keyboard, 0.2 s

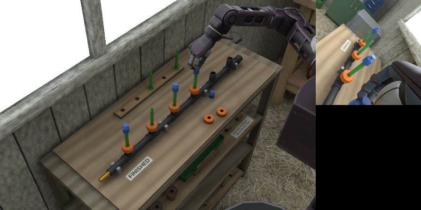R 145 878 984, -13 99 -1, -78 -10 -62, 8, tips 12 28 104, 21 46 106, 5 51 106, -8 36 47, -18 35 43. Base. Camera 1960, 0 74 67, 100 -1 0

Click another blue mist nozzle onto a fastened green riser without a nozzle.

> z10 thumb 0 -7 0 index 0 8 0 middle 0 6 0
